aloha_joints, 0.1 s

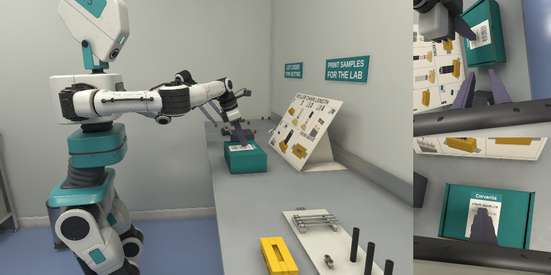R joints 90 23 -87 77 -103 75 64, 629 -84 94, 36 12 -92, -12 -98 -18, 0. L joints 57 21 -38 111 45 -98 134, 556 57 172, 56 -34 -76, -78 9 -62, 32. Torso joints 369. Base. Camera 307 -1092 389, 16 96 -24, 98 -17 -4
[1.003, 0.370, -0.671, 1.938, 0.791, -1.704, 2.345, 0.25, 1.578, 0.406, -1.517, 1.343, -1.804, 1.308, 1.113, 0.00, 0.369, 0.000, 0.000, 0.000]

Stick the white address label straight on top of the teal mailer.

[1.004, 0.370, -0.671, 1.940, 0.790, -1.704, 2.346, 0.25, 1.584, 0.442, -1.515, 1.446, -1.811, 1.329, 1.179, 0.00, 0.369, 0.000, 0.000, 0.000]
